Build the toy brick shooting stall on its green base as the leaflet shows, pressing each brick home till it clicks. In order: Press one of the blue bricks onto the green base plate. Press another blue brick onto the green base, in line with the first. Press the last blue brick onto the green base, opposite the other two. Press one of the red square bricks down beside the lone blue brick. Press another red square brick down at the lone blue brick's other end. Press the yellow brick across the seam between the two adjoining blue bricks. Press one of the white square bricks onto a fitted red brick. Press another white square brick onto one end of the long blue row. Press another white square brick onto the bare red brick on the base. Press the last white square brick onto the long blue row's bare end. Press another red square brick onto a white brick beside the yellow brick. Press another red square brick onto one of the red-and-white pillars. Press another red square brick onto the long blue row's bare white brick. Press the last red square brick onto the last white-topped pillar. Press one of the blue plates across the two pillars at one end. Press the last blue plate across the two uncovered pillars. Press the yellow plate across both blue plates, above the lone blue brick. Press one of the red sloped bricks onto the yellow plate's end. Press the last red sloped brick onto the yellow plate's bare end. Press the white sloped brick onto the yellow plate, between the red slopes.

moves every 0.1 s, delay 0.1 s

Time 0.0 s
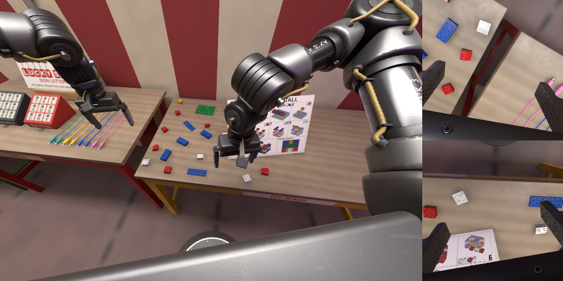C550 R517606313500600500401500485110e571518333 L406596348500600500401500485110e380511293 E491550

hold
R494504495e489496499
R485509488e475493499
R477515481e461499501
R470519477
R466522473
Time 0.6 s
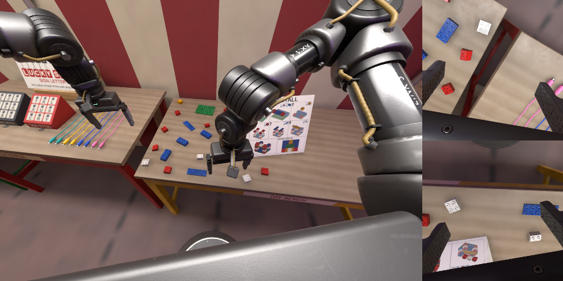C550 R507613305500600500401500485110e557518334 L406596348500600500401500485110e380511293 E491550

R465523472
R466522473
R469520475
R474517479
R480513483
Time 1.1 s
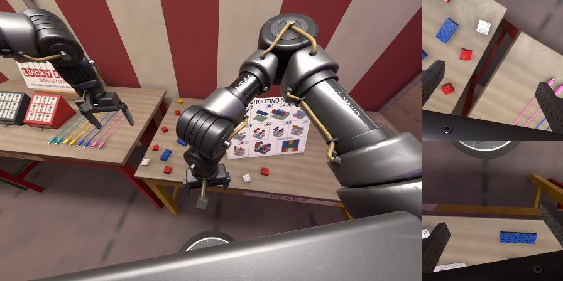C550 R492623293500600500401500485110e531528331 L406596348500600500401500485110e380511293 E491550

R487508490
R495504496
R500501499
hold
hold
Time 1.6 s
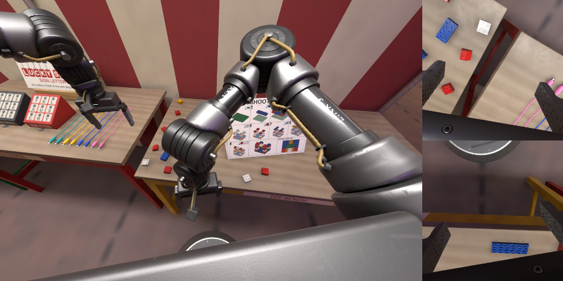C550 R488625290500600500401500485110e526530330 L406596348500600500401500485110e380511293 E491550

hold
R500499500 L500499500
R500494500e499491499 L500494500e500494500
R500486500e498483499 L500485500e500486500
R500479499e499478499 L501479499e500479500
R500478499e499479500 L501478499e500478500
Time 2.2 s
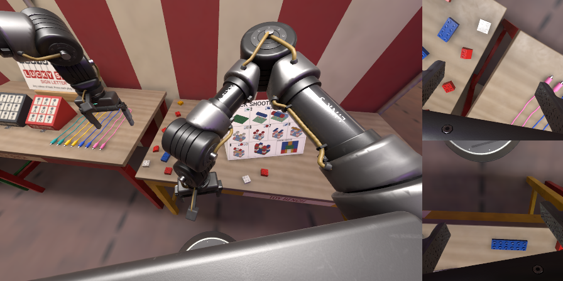C550 R488625290500600500401500485110e526530330 L406595348500600500401500485110e380512293 E491550

R500483499e499483500 L500483499e500483500
R500491500 L500491500e500490500
hold
hold
hold
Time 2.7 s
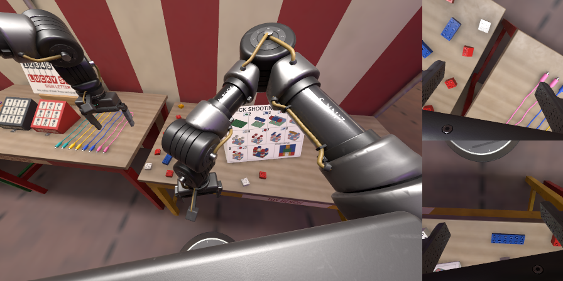C550 R488625290500600500401500485110e525530330 L406596348500600500401500485110e380511293 E491550

hold
hold
L500499500 B505500493
B515500480
R501500502 L501501503 B527499463
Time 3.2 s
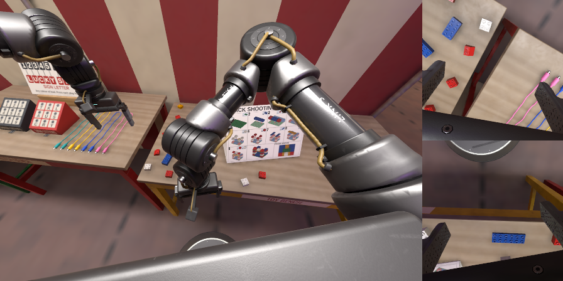C550 R488625290500600500401500485110e526530332 L406595348500600501401500485110e381511295 E491550

B538498448
L503502507 B546497437
B551497432
R502500500 L502499500 B552497430
B549497434
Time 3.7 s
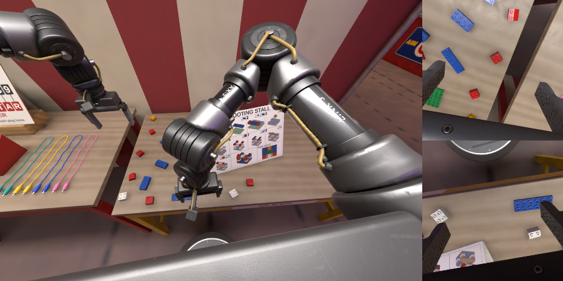C550 R488625290500600500401500485110e524529328 L406596348500600500401500485110e380511287 E491550

B543498442
B534498454
B524499467
R499499497 B511499486
L498498494 B506500504
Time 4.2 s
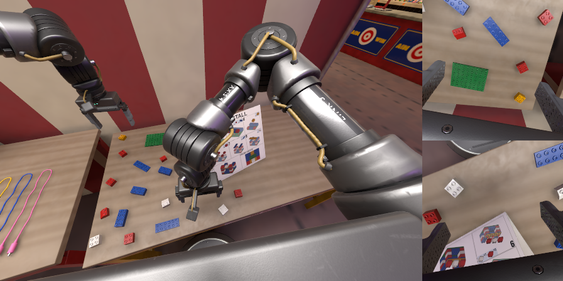C550 R488625289500600499401499485110e525529328 L406596348500600499401500485110e380511292 E491550

B508500519
B516500533
R498501503 L498502503 B523501546
L498503505 B529501558
B534502567
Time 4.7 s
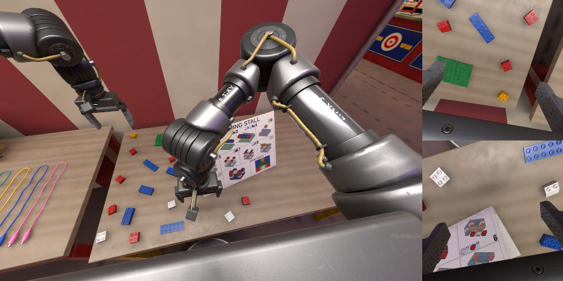C550 R488625290500600500401500485110e528530327 L405596347500600500401500485110e382511293 E491550

L498500498 B538502573
L498499497 B540503578
R499500499 B539503578
B538503575
B536502569
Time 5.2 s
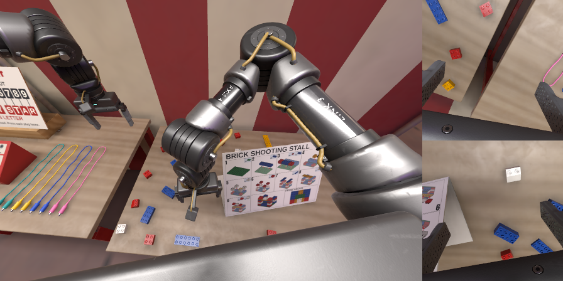C550 R488625290500600500401500485110e529530327 L405596347500600500401500485110e382511294 E491550

B532502561
B526501552
B520501540
B514501526
L503499499 B507500512
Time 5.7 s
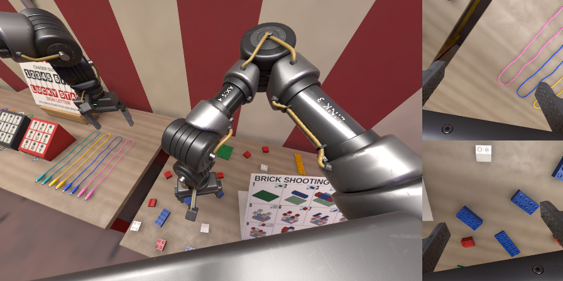C550 R488625290500600500401500485110e527530329 L405596347500600500401500485110e381511293 E491550

R502499499 L504499500
hold
hold
R500500500
hold
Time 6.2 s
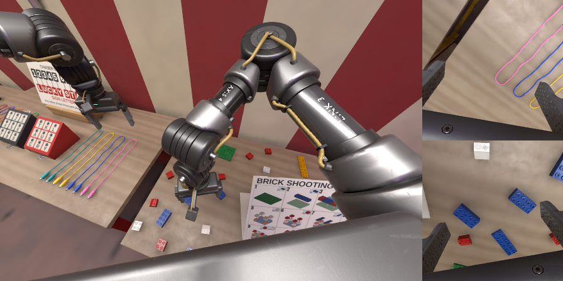C550 R488625290500600500401500485110e525530330 L406596348500600500401500485110e380511293 E491550

hold
hold
hold
E502495
E506479
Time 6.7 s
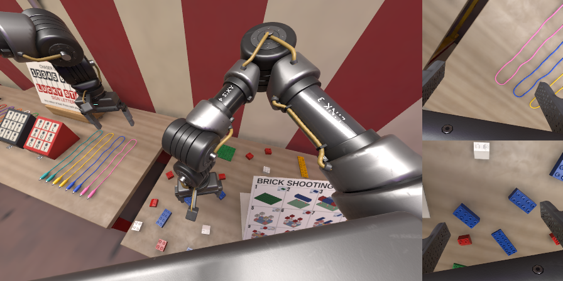C549 R488625290500600500401500486110e526530330 L406596348500600500401500485110e380511294 E492549

E511462
E512457
hold
hold
hold
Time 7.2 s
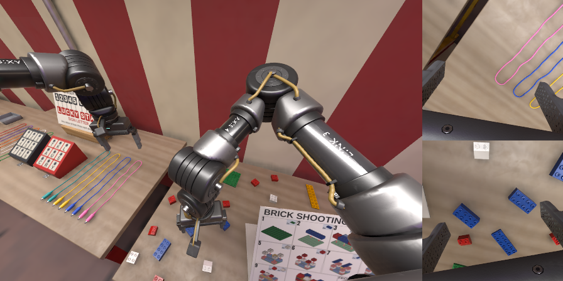C540 R491629288500600500401500490110e530533326 L411599350500600500401500490110e383514297 E494540

hold
hold
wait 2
R504505503500514500460 L509509497500513500460
R508510507500529500460 L518519495500527500460
R510513510500536500460 L523525494500535500460
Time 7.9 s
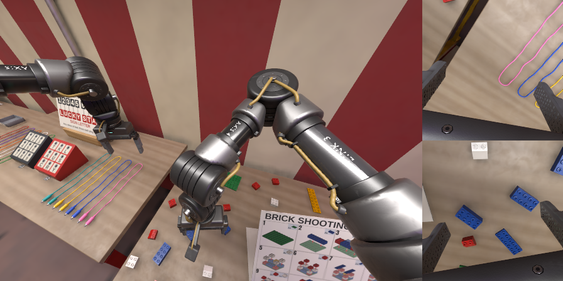C540 R493631290500600500401500517093e532535328 L416604349500600500401500515086e385516298 E494540

R511513511500536500460 L524524494500535500460
R511513509500535500460 L523524493500535500467e511505509
R510512508501535500500 L522524492500535500500e512504509
R509512508501535500500 L522523491500535500500e511508510
R509512509500535500500 L522523490500535500500e506516511
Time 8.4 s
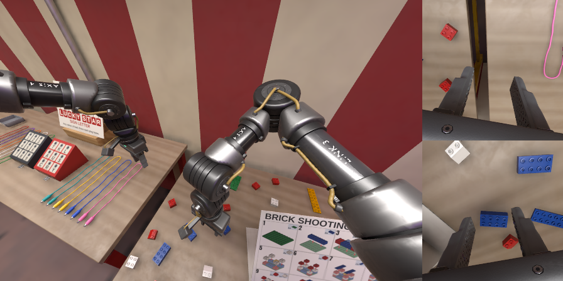C540 R498638295500600500431500572046e538542331 L428617345500600500430500571046e390520303 E494540

R510513510500535500500 L521523488500535500500
R510513510500536500500 L519523484500535500500
R510513509500536500500 L517522480500535500500
R510512508500535500500e513511503 L515520477500535499500
R510512508501535500500e512509503 L513518475500535499500
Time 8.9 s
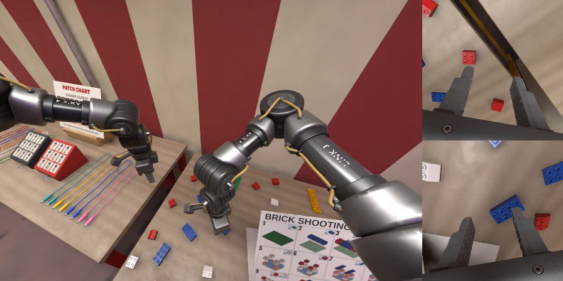C540 R503644299500600500482500598046e545548333 L436628336500600500480500598046e393526307 E494540

R509513508501535500500e512511503 L511517473500535500500
R509513509500535500500e513513502 L509515472500535500500
R509513509500536500500e514512502 L508515470500535500500e497514503
R509514508500536501500e514513502 L507514469500535500500e496516503
R508514507501535500500 L506513469500535500500
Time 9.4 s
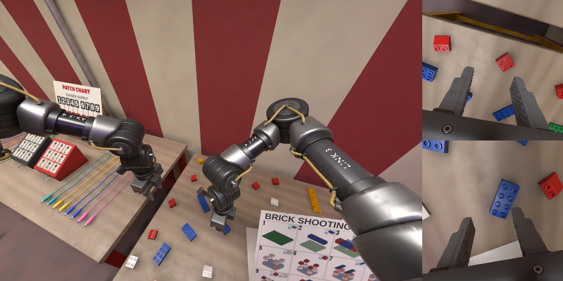C540 R507651304500600500545500589046e552555334 L441636321500600500542500591046e393531309 E494540

R507515506500535500500 L506514469500536500500
R506514506500533500500 L507513470500535500500
R504509503500521500500 L507514469499535500500
R502504501 L507514469499535500500e512510508
L506514469500536500500
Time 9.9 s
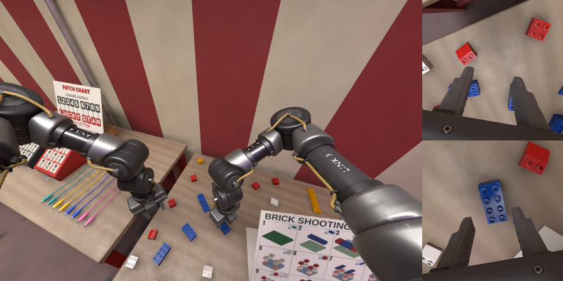C540 R510657306500600500579500561046e556561334 L445644304500600500591500541046e397537312 E494540

R500500500500500500500 L506513469500535500500
L507514469500535500500
L507514470500535500500
L506515471500535500500
L506516471500534500500e522523508
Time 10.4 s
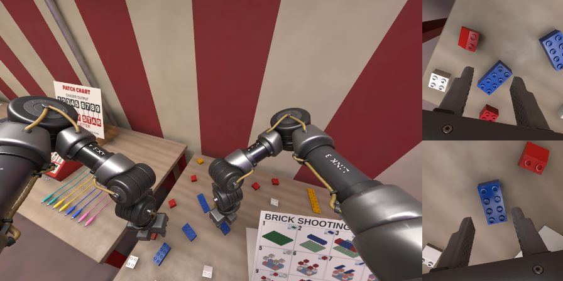C540 R510658306500600500579500561046e556561334 L448651290500600500599500484046e405548317 E494540

L506517475500532500500
L504516481500527500500
R500499500 L502510490500516500500
L500504496
hold
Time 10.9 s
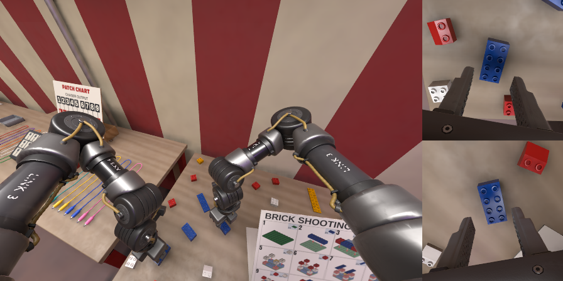C540 R510656306500600500579500561046e556560334 L450656282500600501585500448046e412556319 E494540

hold
R501511500
R501522501
R501527500
R500525501
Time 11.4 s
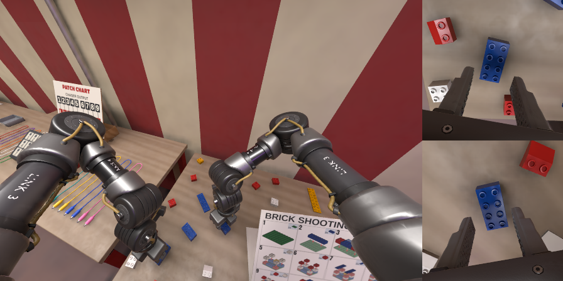C540 R510664306500600500579500561046e556566334 L450656282500600500586500448046e412556319 E494540

R500521500
R500515500
R500508499
hold
hold
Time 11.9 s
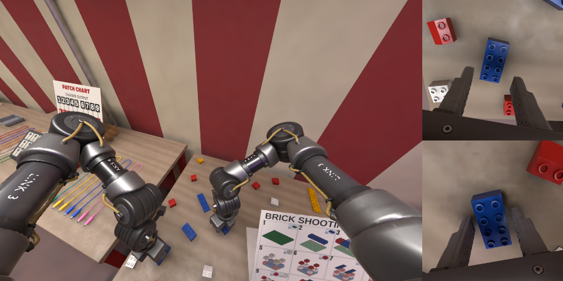C540 R510670306500600500579500561046e557572333 L450656282500600500586500448046e412556319 E494540

hold
R500500500501500500460
R500500500501500500460
R500500500500500500460
hold
R500500500500500500469
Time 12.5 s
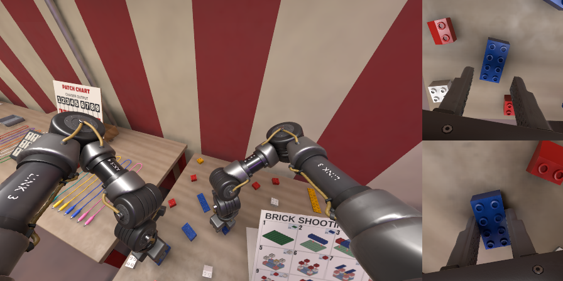C540 R510670306500600500579500561030e556572333 L450656282500600500586500448046e412556319 E494540

hold
R501492502500499500500
R502478506500497501500e505478503
R505471518500494501500
R510473534500490500500
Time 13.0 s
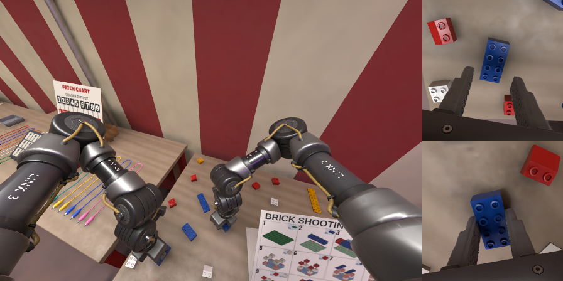C540 R511664310499600501576500565030e559565334 L450657282500600500586500448046e412557319 E494540

R515480547500488499500
R517487554500487500500
R516492555500487500500
R516494555500486500500
R516497554501486500500e510490499
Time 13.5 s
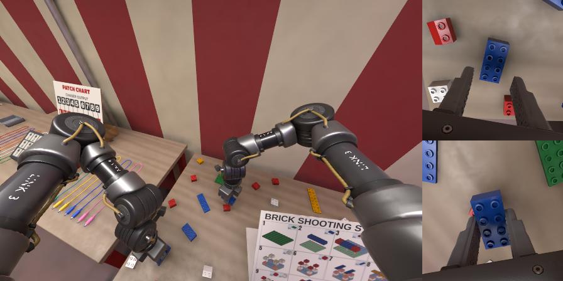C540 R519657336500600500559500581030e571556334 L450657281500600500586500448046e412557319 E494540

R516502552501487500500e504493500 L500500500
R512509542501490500500
R508516527500493500500
R504516512500496500500
R501509504
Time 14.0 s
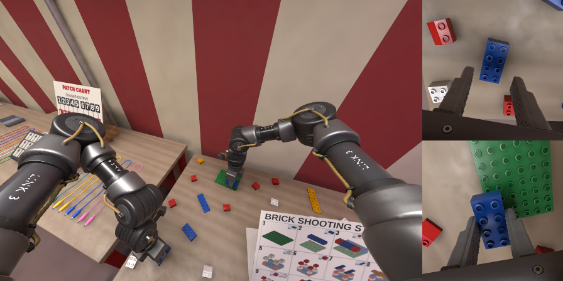C540 R525662354500600500546500589030e571557334 L450657282500600500586500448046e412557319 E494540

hold
hold
hold
R501509501
R502517502
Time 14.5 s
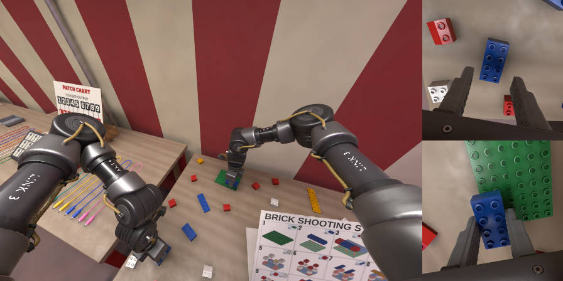C540 R525664355500600500545500589030e571559334 L450657282500600500586500448046e412557319 E494540

R502516501
R501509501 L500502500
R500505500 L501511500
R499505499 L501520501e493525497
R500509500 L501525501e490534494
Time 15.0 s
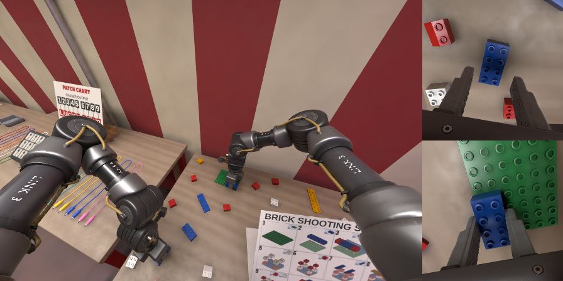C540 R525669356500600500545500589030e570562334 L450661282500600500586500448046e411562319 E494540

R500513500 L501525501e489533494
R500515500 L501521501e491527494
L501516502e492522494
R500507499 L500509502
R500501499
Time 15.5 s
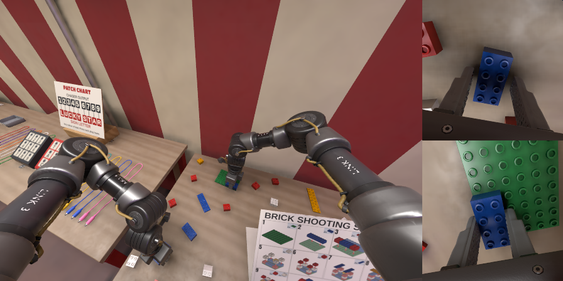C540 R526670356500600501545499589030e570563334 L450671282500600500586500448046e406575316 E494540

R500500499
hold
hold
hold
hold
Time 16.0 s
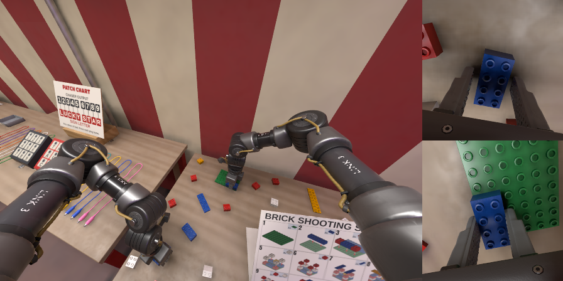C540 R526669355500600501545500589030e570563334 L450671282500600500586500448046e406575316 E494540

R498486497500501500500
R495473492500504500500
R489469478500512500500
R482475464499521500500
R477485455499525500500 L500500500
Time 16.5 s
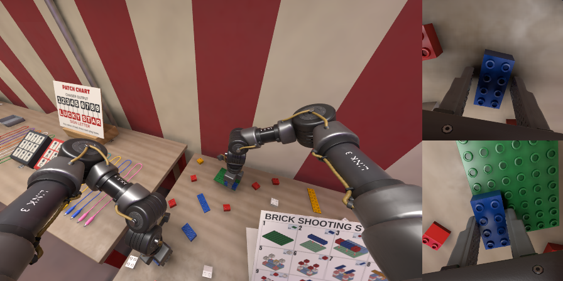C540 R520658345500600500563500577030e572557334 L450671282500600500586500448046e406575316 E494540

R474493451500526500500e483503502
R474499449500526500500e479508501
R473500449499527500500e475509501
R473500449499527500500
R474501449500527500500
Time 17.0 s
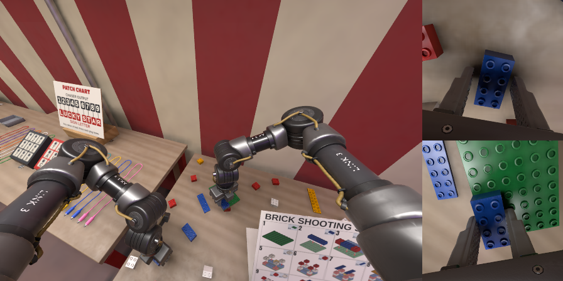C540 R508656321500600500590500544030e560560334 L450670282500600500586500449046e406574316 E494540

R474499451500526500500e455500496
R475502450499526500500e452498494
R476505453499525500500e455509491
R478511457500523500500e458518489
R485516471500516500500e470519490
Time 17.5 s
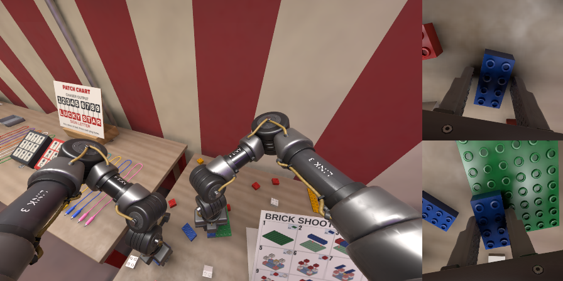C540 R494660294500600500600500498030e538565331 L450671282500600500586500448046e406575315 E494540

R492520484500509500500e485521493
R497519494e496519496
R499516498
R500512500
R500507500
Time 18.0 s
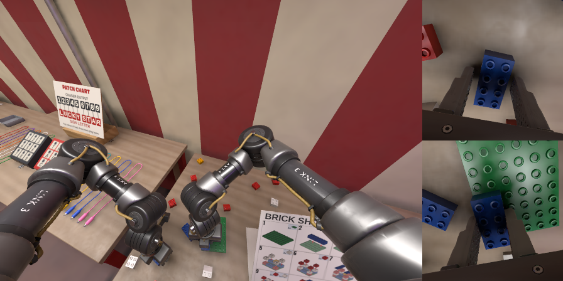C540 R492668292500600500600500493030e533573328 L450671282500600500586500448046e406575315 E494540

R500505500
R500504500
hold
R500502500
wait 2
R500502500500500500516 L500500500499500500460
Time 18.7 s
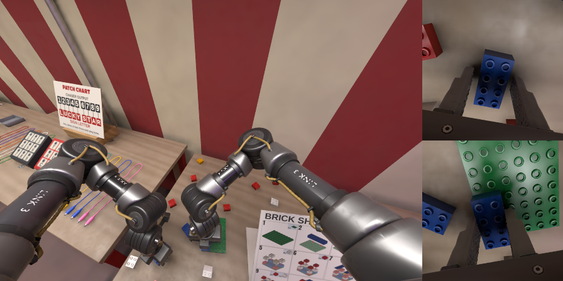C540 R492669292500600500600500492030e533574328 L450671282500600500586500448046e406575315 E494540

L500500500499500500460
L500500500500500500460
L500500500500500500468
hold
hold
R502493501500501501500
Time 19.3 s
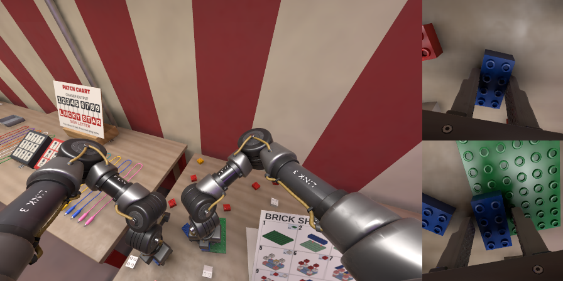C540 R492670292500600500600500492046e533575328 L450671282500600500586500448030e406575315 E494540

R505480503500502501500
R513472509500506500500e514473509 L503492501500499500500
R525473518500513500500e524463511 L507478503500497500500
R535480526500519500500e539468512 L517470510500494501500
R543488531499521500500e553479510 L531472519500490501500
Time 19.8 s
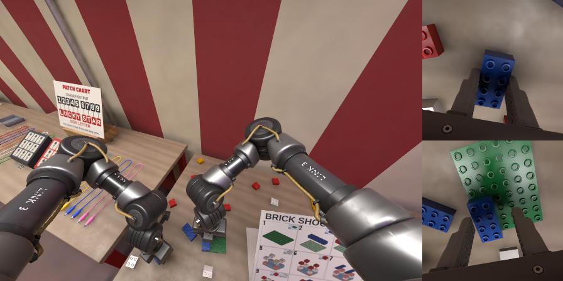C540 R502658299500600501597501475046e544561333 L454663284500600500588500452030e411567318 E494540

R545495532499521500500 L543480525500487501500
R546497533500521500500 L548487529500485500500
R544498532500521500500e563499499 L549493530500485500500
R543498532500520500500 L549495529500486499500
R544499532500521500500 L549498529501486499500
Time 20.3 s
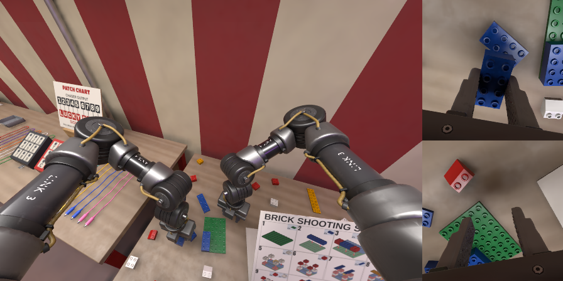C540 R523657314499600500583501444046e576559333 L475658297499600499596501474030e429559321 E494540

R544498532500521500500 L546502528501487500500
R544498532500521500500 L537509522500489500500
R544498533500521499500 L524517514500493499500e520511498
R543498533500520499500 L511517507501497499500e512512498
R543497533500521500500 Le504507499
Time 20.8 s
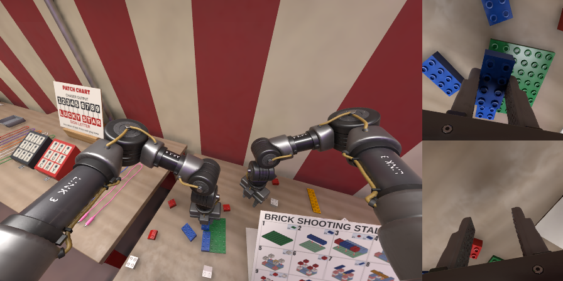C540 R545656331500600500556500417046e600556326 L493661308500600499600500492030e442563320 E494540

R543497532500521500500
R544499531500520500500 L499500499
R544498533501520500500e522495487
R544498533501521500500
R542498532500520499500
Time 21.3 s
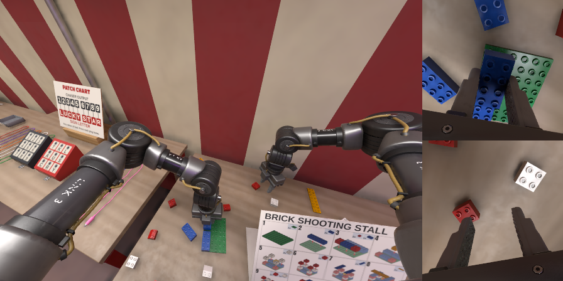C540 R571654350499600500518500402046e614554319 L494662308500600500600500492030e442564320 E494540

R540500529500519499500
R533503525500517500500
R525507519501514500500
R515507511501508500500
R506504504
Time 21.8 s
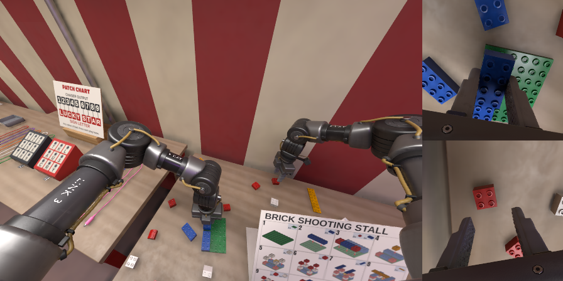C540 R587657361499600500491500400046e616557317 L494662308500600500600500492030e442564320 E494540

R501500501
hold
hold
hold
L500506500500499500500
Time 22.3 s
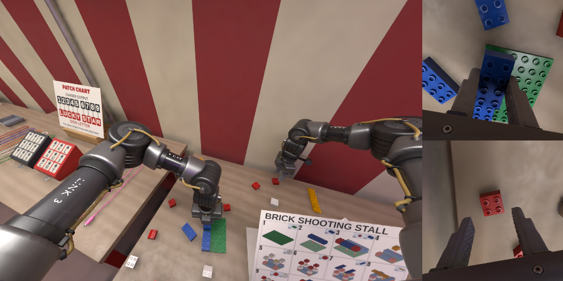C540 R587657362499600500491500400046e616557317 L494662308500600500600500492030e442564320 E494540

L500512499
L500512498501500500500
L500508499
L500506499
L500505500
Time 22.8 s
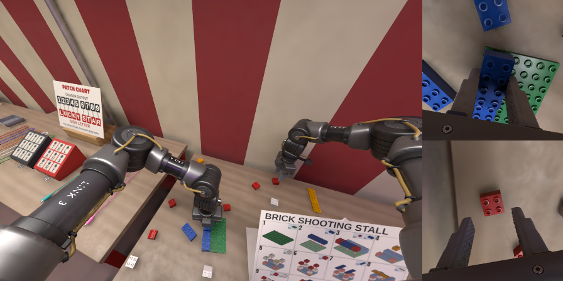C540 R587657362499600500491500400046e616557317 L494667308500600501600500493030e443568320 E494540

L500505500
L500505500
L499510500
L499515500
L499517500
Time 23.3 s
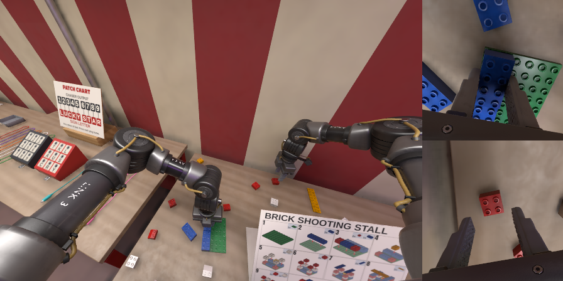C540 R587657362499600501491501400046e616557318 L494669309500600501600500493031e443569320 E494540

hold
L500508500
L500502500
L500501500
hold
